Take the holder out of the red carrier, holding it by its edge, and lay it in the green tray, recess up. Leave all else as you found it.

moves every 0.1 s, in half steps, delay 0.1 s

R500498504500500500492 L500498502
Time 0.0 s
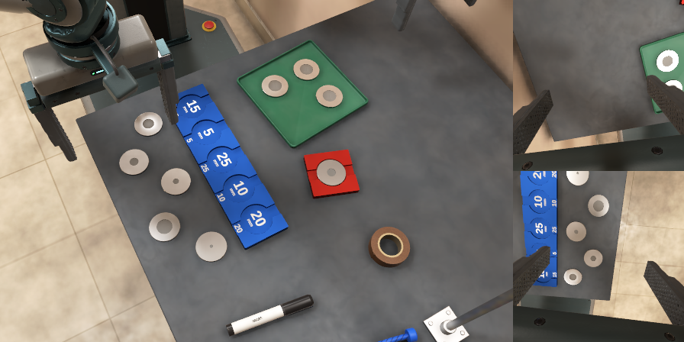C563 R465649343500600500409500458128e387595375 L583657408500600500409500458128e508622431

R508500503498500500500
R523504506496502498484
R553512508492504497500
R588520512487508495475
R614528514483510496500
R629532516479510496492 L502500504
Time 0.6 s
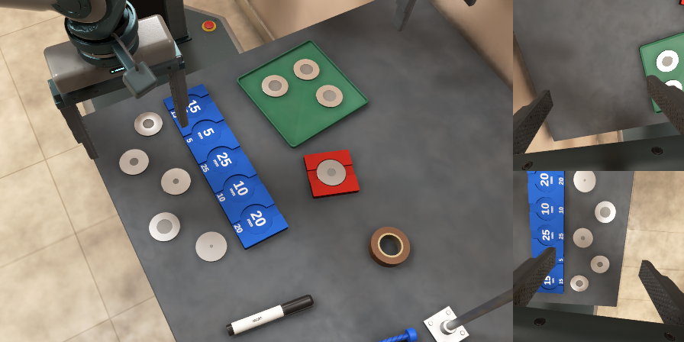C563 R472651344502600496408500460103e392596375 L583657408500600500409500458128e508622431

R632534516479510494500
R631536516479510494492
R629538516479512492500
R628540514479512492492
R626542514477510492500
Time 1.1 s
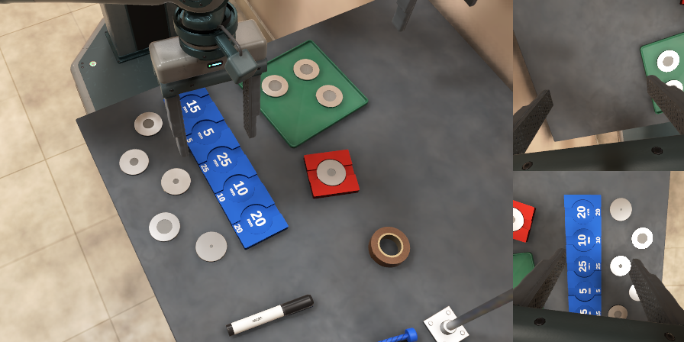C563 R499659347504598483405498468087e413600377 L583657408500600500409500458128e508622431

R626546514477510492491
R624550515477510492500
R620556515479510492492e617536554
R614562514479510492500e615538560
R608570512479510492500e612544568
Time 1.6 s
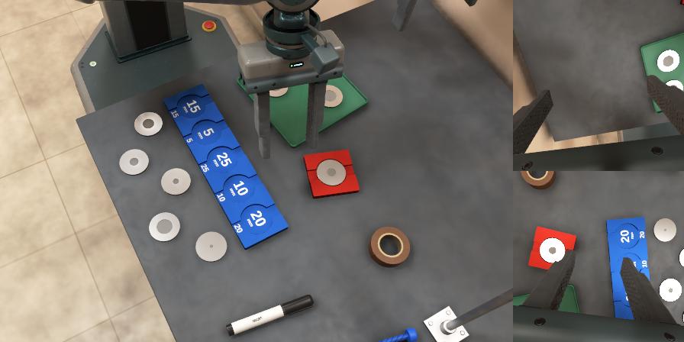C563 R525669350506595468403498475062e436604385 L583657408500600500409500458128e508622431

R592574510479510494500
R569572507481508494500
R541562504485506496500
R518546502489504495500
R504528502
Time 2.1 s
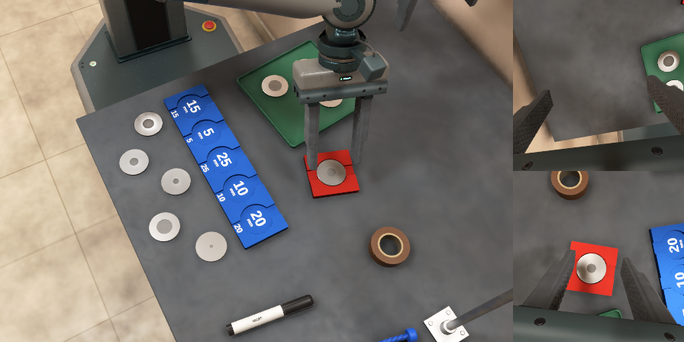C563 R543684352507590456402499482062e455612398 L583657408500600500409500458128e508622431

R500512500
hold
hold
R498498502
hold
hold
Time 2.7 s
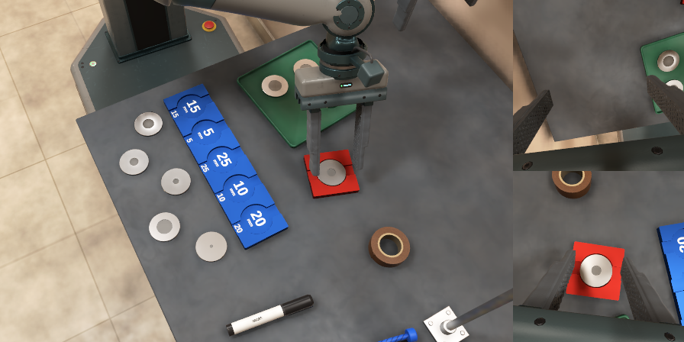C563 R544688352508588454401500483062e456615399 L583657408500600500409500458128e508622431

hold
R496496502
R494496503
hold
R496496502
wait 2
R498508502498502500500
R500520502
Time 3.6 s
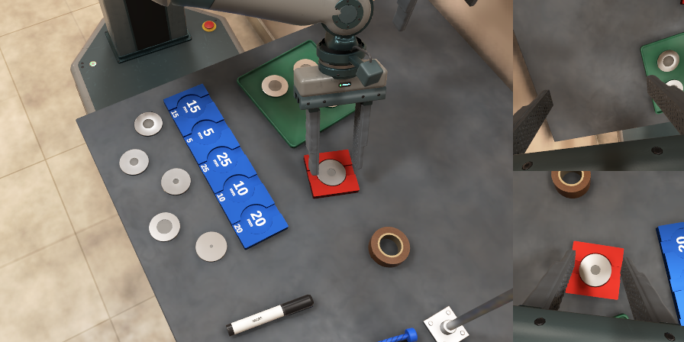C563 R544688352508588454401500483062e455614399 L583657408500600500409500458128e508622431

R500530502
R498530502
R498526500
R496518500
R498512500
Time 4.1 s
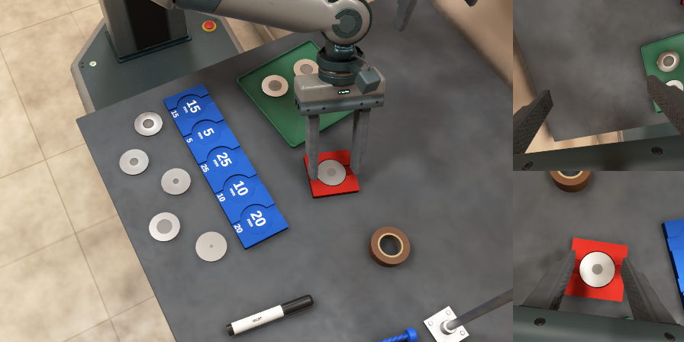C563 R544693352507588453401499484062e457617401 L583657408500600500409500458128e508622431

R498506502
hold
hold
R496498502500502500478
hold
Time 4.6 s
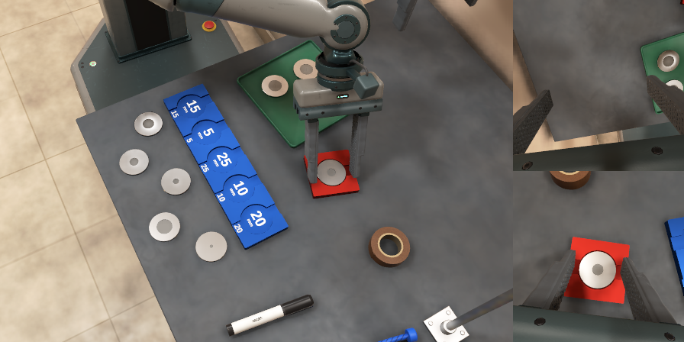C563 R544695352507588453401500484062e457618402 L583657408500600500409500458128e508622431

hold
R498498502
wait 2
R498490502
R498482502500498500500
R498474502500492500500
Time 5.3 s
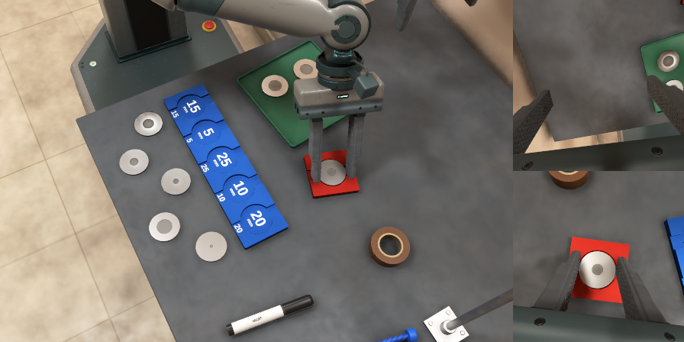C563 R544695352507588453401500485049e458618402 L583657408500600500409500458128e508622431

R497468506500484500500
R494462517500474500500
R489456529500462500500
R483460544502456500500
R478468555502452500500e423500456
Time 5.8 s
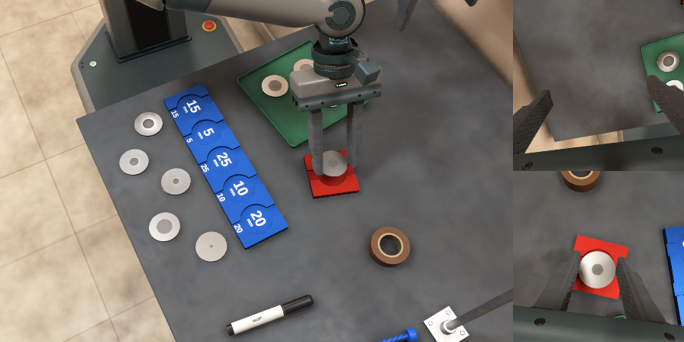C563 R544689354513588454404499472049e451615396 L583657408500600500409500458128e508622431

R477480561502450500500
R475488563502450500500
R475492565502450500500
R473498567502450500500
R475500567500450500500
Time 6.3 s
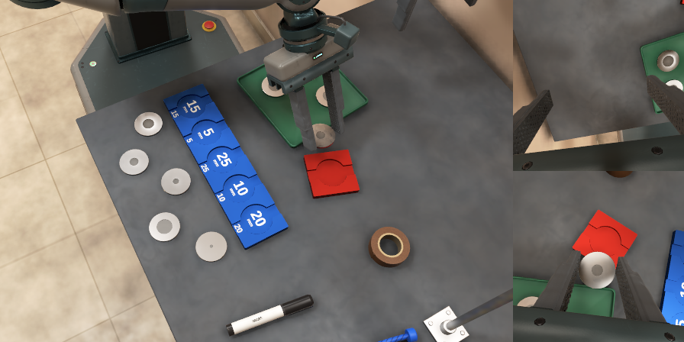C563 R539685365528588462420500441049e436615388 L583657408500600500409500458128e508622431

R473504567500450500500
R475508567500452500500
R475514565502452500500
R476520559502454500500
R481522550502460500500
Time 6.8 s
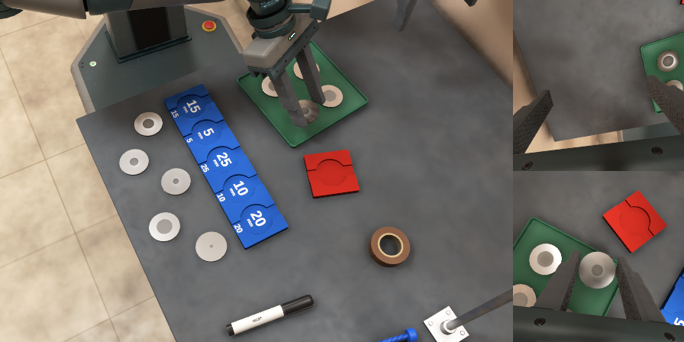C563 R534686379540588474445500416049e424615383 L583657408500600500409500458128e508622431

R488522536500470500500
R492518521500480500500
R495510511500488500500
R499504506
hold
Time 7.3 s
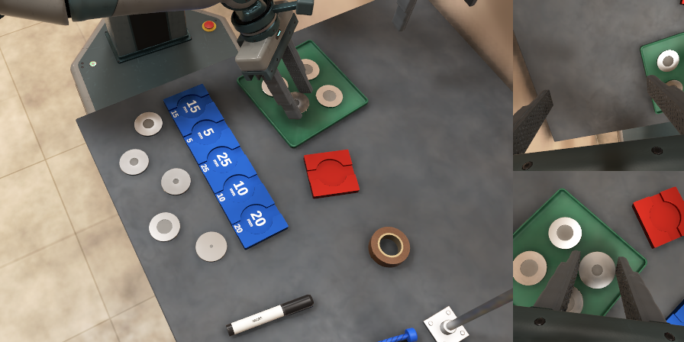C563 R531691385544588483464500407049e419616382 L583657408500600500409500458128e508622431

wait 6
R500498502
hold
hold
R500512502505500511500
R500524502508500521500
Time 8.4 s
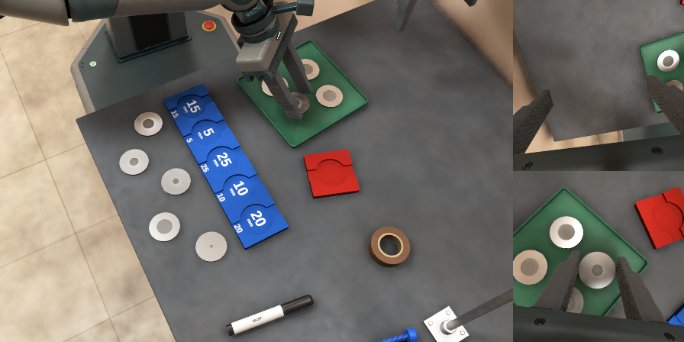C563 R531691386544588484465500406049e419616382 L583657408500600500409500458128e508622431

R500526502508500521500
R498522502
R498514500
R498508500
hold
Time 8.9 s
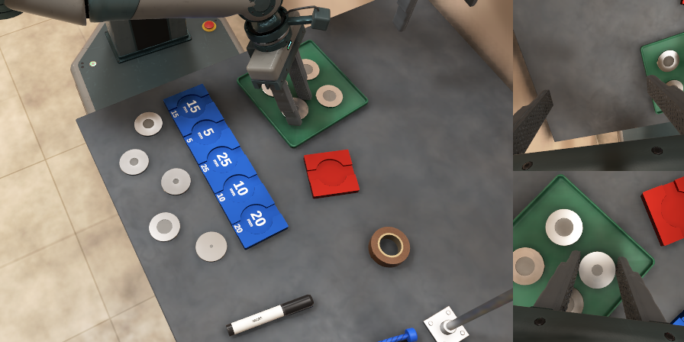C563 R532696385535593487465500406049e425616384 L583657408500600500409500458128e508622431

hold
hold
R498500502500500500513
hold
hold
hold
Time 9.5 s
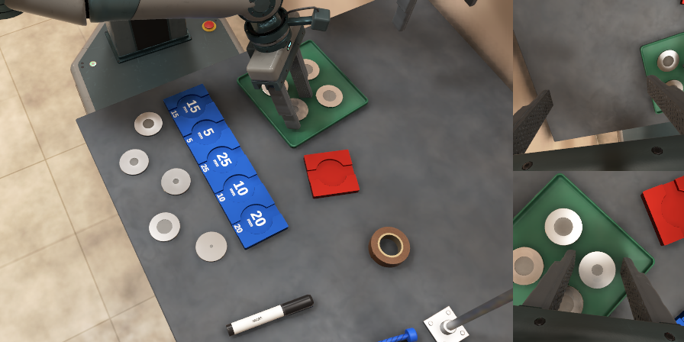C563 R532696385535593487465500406062e426616384 L583657408500600500409500458128e508622431

R500498502
R500488502
R500474502
R500446502
R498420502
R498398502
R498390502
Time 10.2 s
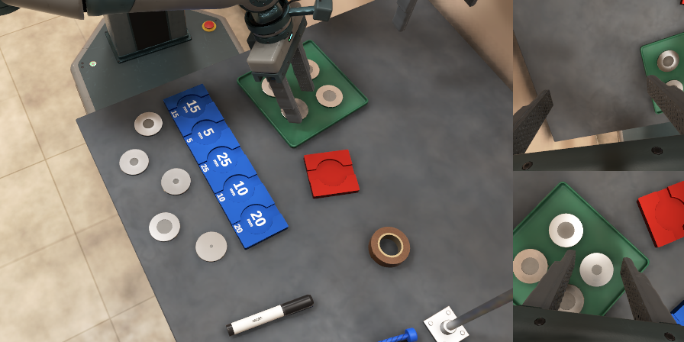C563 R532689385535593487465500406062e425612383 L583657408500600500409500458128e508622431

R498406500
R498430500
R498460502
R500480502
hold
